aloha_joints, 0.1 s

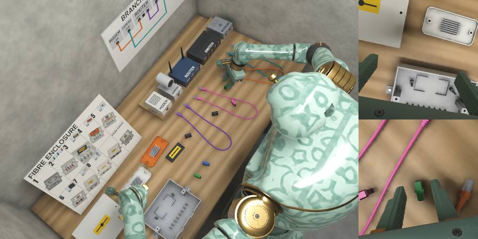R joints 24 51 -34 99 87 -85 -5, 441 -302 44, 19 28 -94, 83 -56 0, 36. L joints 106 77 -123 117 -128 69 -153, 417 385 158, 27 0 -96, 0 -100 0, 110. Torso joints 424. Base. Camera 40 399 1303, 34 -30 -89, -81 -58 -11
[1.854, 1.338, -2.153, 2.047, -2.235, 1.205, -2.667, 1.00, 0.414, 0.888, -0.594, 1.726, 1.514, -1.476, -0.092, 0.33, 0.424, 0.000, 0.000, 0.000]

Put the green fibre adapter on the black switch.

[1.853, 1.337, -2.153, 2.045, -2.235, 1.204, -2.667, 1.00, 0.395, 0.863, -0.596, 1.685, 1.474, -1.433, -0.143, 0.33, 0.425, 0.000, 0.000, 0.000]
